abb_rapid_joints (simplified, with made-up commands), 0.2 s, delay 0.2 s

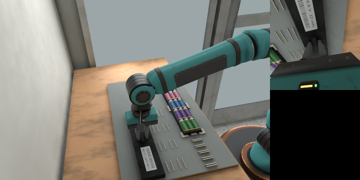R joints 19 11 94 0 75 91, 724 -226 44, 0 0 -100, 94 -34 0, 21. Camera 993 235 648, -39 -71 -58, -86 51 -6
MoveAbsJ [18.8,10.6,94.0,0.0,74.9,91.1], v10, fine, tool0;
g_MoveTo 20.9;

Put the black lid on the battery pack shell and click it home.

MoveAbsJ [18.8,10.5,93.6,0.0,75.5,91.5], v10, fine, tool0;
g_MoveTo 0.0;
